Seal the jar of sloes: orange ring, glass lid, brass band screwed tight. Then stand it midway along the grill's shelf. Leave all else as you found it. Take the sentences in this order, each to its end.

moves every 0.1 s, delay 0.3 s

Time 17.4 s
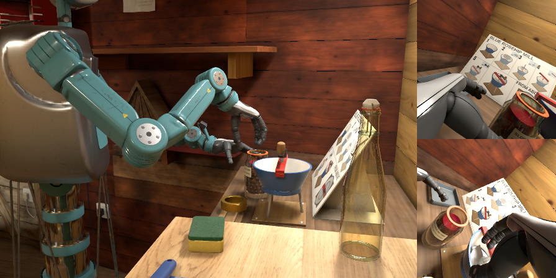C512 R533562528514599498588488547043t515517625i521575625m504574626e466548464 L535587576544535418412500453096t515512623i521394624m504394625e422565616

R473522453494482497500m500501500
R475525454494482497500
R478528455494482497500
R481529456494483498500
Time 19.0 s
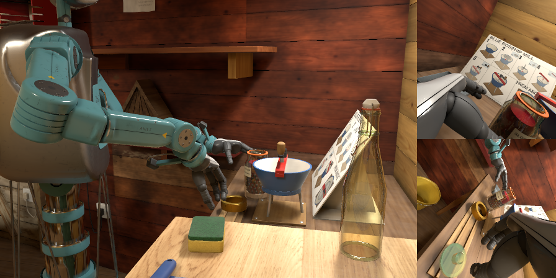C512 R508587479530595493539495592038t515520624i521573625m504573625e433521416 L535587576544535418412500453096t515512623i521394624m504394625e422565616

R502525501
R502521501t500503500i500498500m500498500
R502517500t500509500i500492500m500492500
R502515500t500506500i500494500m500494500
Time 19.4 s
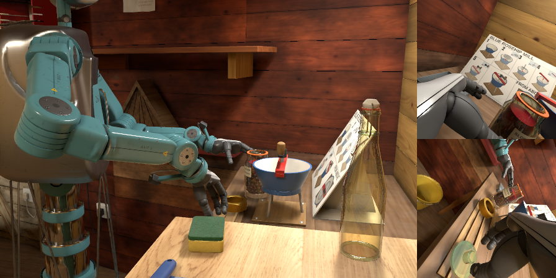C512 R509597479529595493538495592038t515520624i521573625m504573625e433528419 L535587576544536418412500453096t515512623i521394624m504394625e422565616

R501508500t500505499i500497500m500499500
R500503500t500501500i500498500m500499500
Rt500504500i500495500m500495500
Rt500503500m500495500
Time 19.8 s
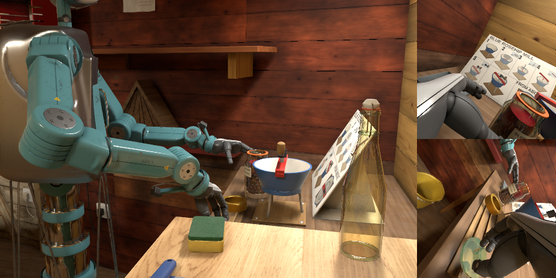C512 R510604479529595493538495592025t515527624i521567625m504567625e433534421 L535587576544535418412500453096t515512623i521394624m504394625e422565616

Rt500504500i500496500m500495500
Rt500503499i500498499m500500499
Rt500508498i500496498m500499499
R500494500t501512496i500493497m500498498
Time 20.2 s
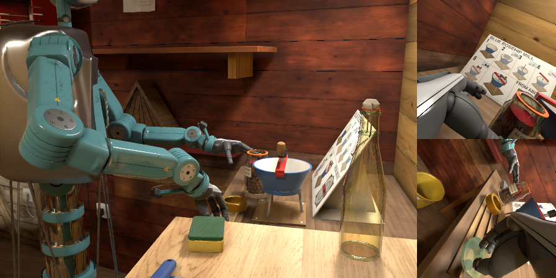C512 R510605479530595493538495592019t515529624i521563626m504564626e433534422 L535587576544535418412500453096t515512623i521394624m504394625e422565616

R500483500m500497499
R501471503t501507498i499495499
R502460509
R504457519
R507459529
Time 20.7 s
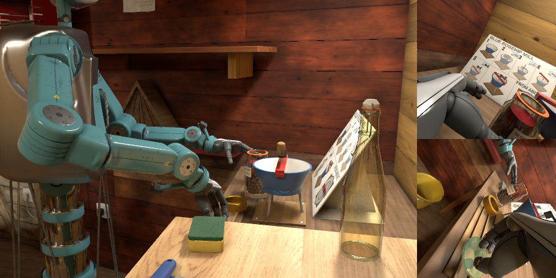C512 R510600479530595493538495592017t515532624i522563625m504564625e433532421 L536587576544535418412500453096t515512623i521394624m504394625e422565616

R510463537
R512467541
R513471543
R514472544
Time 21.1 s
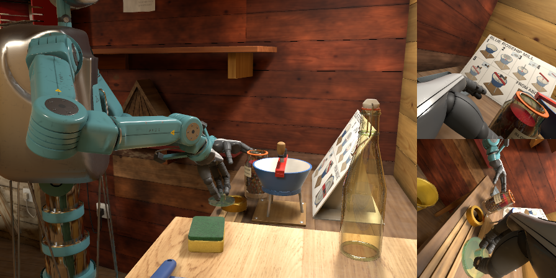C512 R512583488530595493539495592017t516531624i521563625m504564625e437529420 L535587576544535418412501453096t515512623i521394624m504394625e422565616

R515474545
R516477546
R518479546
R519481546
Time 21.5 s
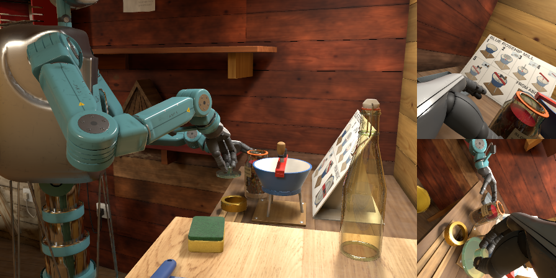C512 R517571506529595493539495592017t516531624i521563625m504564625e448538431 L536587576544536418412500453096t515512623i521394624m504394625e422565616

R521483546
R522486547t500508498i500493498
R524490547t500509498i500492498m500497499
R525495547t500510497m500496499
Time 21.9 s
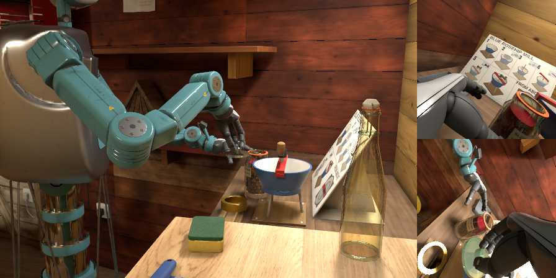C512 R525562525529595493538495592017t516531624i521563625m504564625e463542449 L536587576544536418412500453096t515512623i521394624m504394625e422565616

R525501544t500511497
R525507541i500492498
R521511534
R516511524
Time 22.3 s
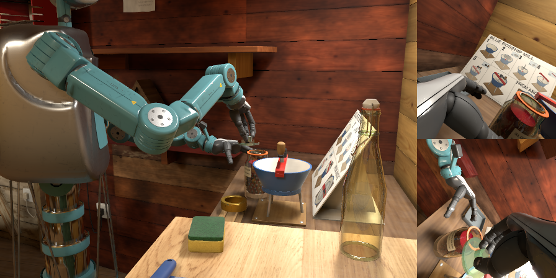C512 R535559545529595493538496592017t515531624i521562625m504564625e474539469 L536587576544536418412500453096t515512623i521394624m504394625e422565616

R510508513
R505504504
Rt501509498i499494498
Rt501507498i499495498m500497499
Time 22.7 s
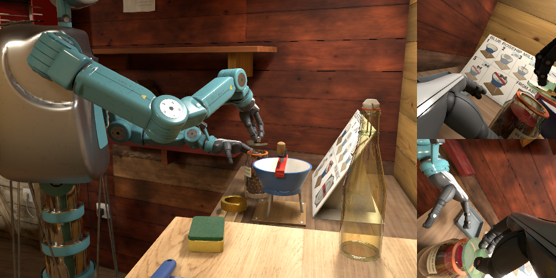C512 R543563558529595493538496592016t515531624i522561625m504564625e478536484 L536587576544536418412500453096t515512623i521394624m504394625e422565616

R500500500
R500501500
R500507501501500500500
R500512501502500501500
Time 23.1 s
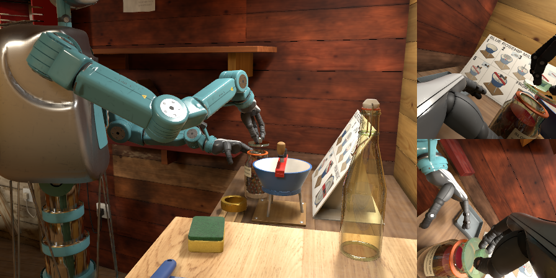C512 R544563558530595493538495592017t515531624i521562625m504563625e478536486 L535587576544535418412500453096t515512623i521394624m504394625e422565616

R499513501502500502500
R499510501502500501500
R500508501
R500506500
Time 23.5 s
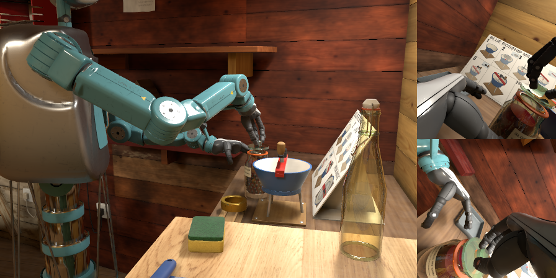C512 R544567559529596495538494592017t515531624i521562625m504563625e477537486 L535587576544536418412500453096t515512623i521394624m504394625e422565616

R500504499
R499503498
R499503497t501509498i499494498m501497499
R499503497t501510498i499493498m501496499
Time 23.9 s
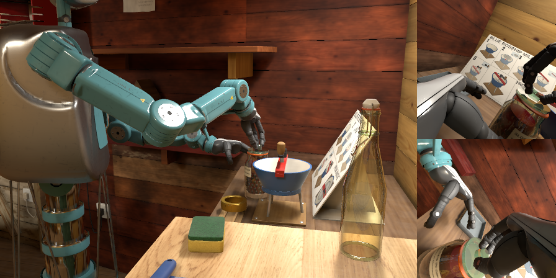C512 R544570559528596496538493592017t515531624i521562625m504563625e476539486 L535587576544535418412500453096t515512623i521394624m504394625e422565616

Rt501512497i499492497
Rt501507499i500495499m500497499
R500501500t500502499i500498499m500499499
R501501501t500499500i500501500m500500499
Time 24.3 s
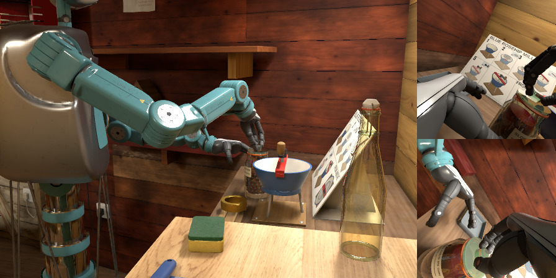C512 R543570558528596496538493592016t515532624i521562625m504564625e476540485 L535587576544535418412500453096t515512623i521394624m504394625e422565616

Rt500498500i500501500m500501500
Rt500498500i500502500m500502500
R500499500t500497500i500503500m500503500
R500497500t500493500i500507500m500506500
R499490500t500486500i500512500m500511500
R497482501t500484500i500516500m500515500
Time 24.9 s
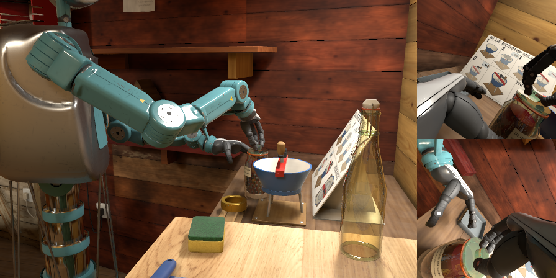C512 R543570558528596496539493592020t515530624i521564625m504566625e476539485 L535587576544535418412500453096t515512623i521394624m504394625e422565616

R496472501t500486500i500514500m500513500
R496468501
R497478501
hold
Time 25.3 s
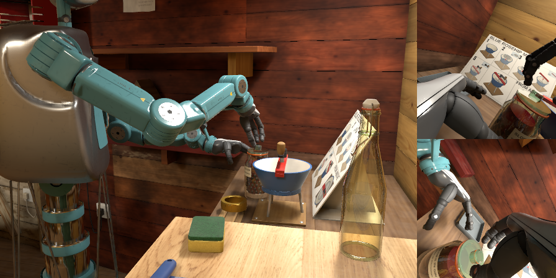C512 R543565559528596496539493592048t515515624i521578625m504579625e477538485 L535587576544535418412500453096t515512623i521394624m504394625e422565616

R500499500
hold
R500500500
R496501495501499500500t500495500i500505500m500505500
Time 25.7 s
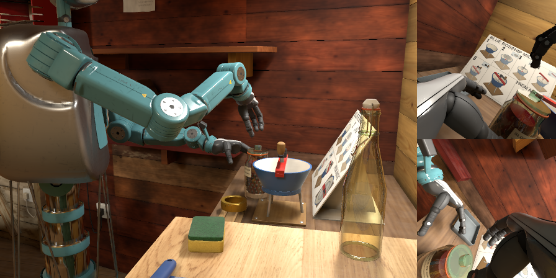C512 R542558559528596496539493592059t515509624i521584625m504584625e479535485 L535587576544535418412500453096t515512623i521394624m504394625e422565616

R489502486502498500500t500490500i500510500m500511500
R481504473504498499500t500485500i500512500m500515500
R474507464506497498500i500510500m500512500
R471513458506497498500i500507500
R471520457505497499500
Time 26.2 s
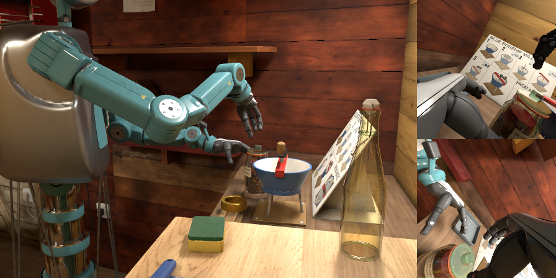C512 R540558556528596497537491592068t515505624i521589625m504588625e478537481 L536587576544535418412500453096t515512623i521394624m504394625e422565616

R475528459504498500500
R479535462504498500500
R484540466
R489543471
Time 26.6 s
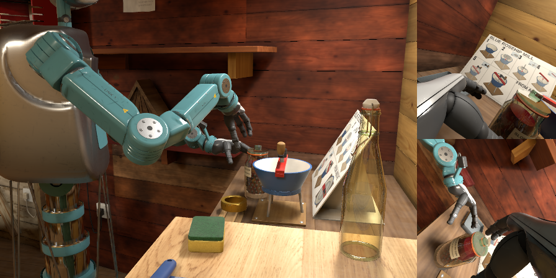C512 R528563541531595506533483593091t515494624i521600625m504600625e467545461 L535587576544535418412500453096t515512623i521394624m504394625e422565616

R494539477501500500500
R497530484
R498518491
R499508496
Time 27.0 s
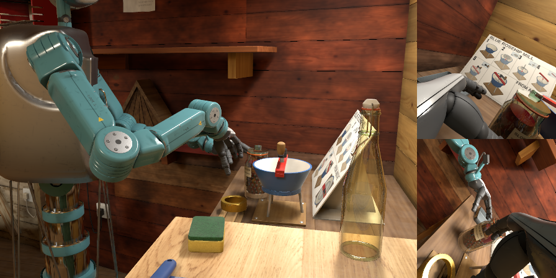C512 R521578526531594510532479593092t515494624i521600625m504600625e453549446 L535587576544535418412500453096t515512623i521394624m504394625e422565616

hold
hold
R502505503498500505500 L504504492
R504510505496500510500 L508507484
